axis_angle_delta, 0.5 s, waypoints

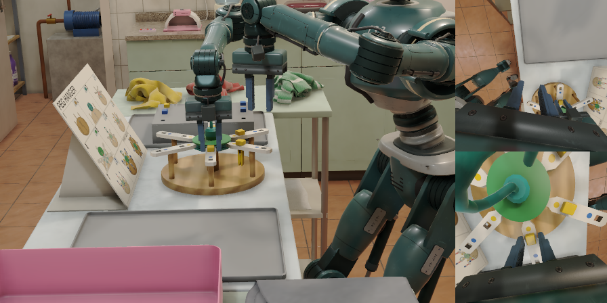R 496 -70 114, -2 -1 -100, -94 33 2, 28. L 441 123 259, 0 0 -100, 80 -60 0, 30. Base. Camera 1038 1613 697, -31 -89 -32, -94 34 -3

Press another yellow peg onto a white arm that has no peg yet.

right position: 0.0 0.0 1.7; rotation: -0.82 0.51 -0.26 0.1; gripper: 3.2
left position: 0.0 0.0 0.0; rotation: 0.12 0.24 -0.96 0.1
base: 0.0 0.0 0.0
